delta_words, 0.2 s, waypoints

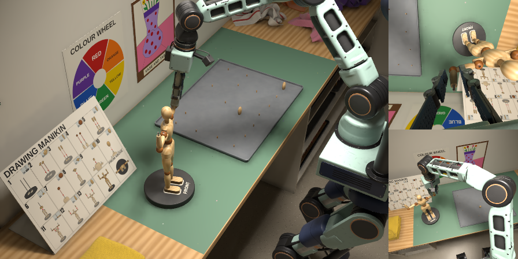R -51 1019 1336, -14 99 -1, -18 -4 -98, 29. Base. Camera 1339, 0 65 76, 100 0 0

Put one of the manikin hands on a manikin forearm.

R right 33 up 7 cw 1
